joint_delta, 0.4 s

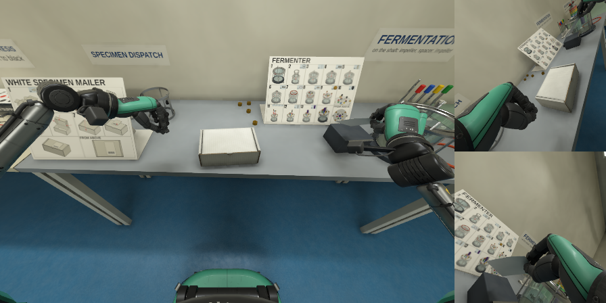R joints -14 44 20 129 -19 -41 60, 518 -445 1025, 74 -35 -57, 54 -19 82, 0, tips 15 40 123, 21 51 125, 5 52 125, -12 47 121, -28 49 109. L joints 34 58 -15 117 79 -63 -6, 507 195 999, 15 -24 -96, -73 63 -27, 0, tips 13 -41 124, 22 -49 125, 4 -53 125, -12 -51 122, -27 -53 109. Torso joints 243. Base. Head 0 40. Camera 139 0 1295, 68 0 -73, 0 -100 0

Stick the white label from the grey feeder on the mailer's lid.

R617456294549359378458501t501509496i499492497m500496498r500500500l500500500 L500500500499500500499500t501495499i500499500m500500500r500500500l500500500
